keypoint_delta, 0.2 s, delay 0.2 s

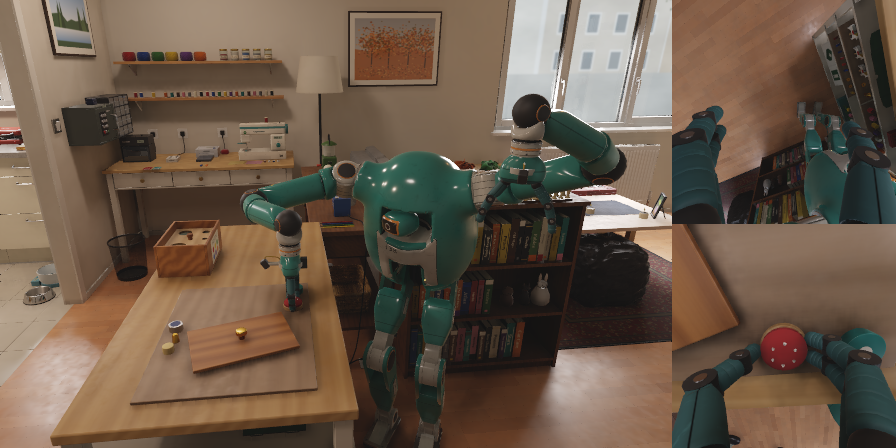R -129 632 1101, 1 100 -1, -7 1 100, 48, tips 0 -34 145, 12 30 147, -12 32 147. L 395 327 911, 0 100 0, -91 0 42, 126, tips 0 75 145, 12 -74 147, -12 -74 147. Base. Camera 662, 0 34 94, 100 1 0

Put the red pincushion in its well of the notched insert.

R500499500499500517501500482t500513497i500491498m500491498 L500500500
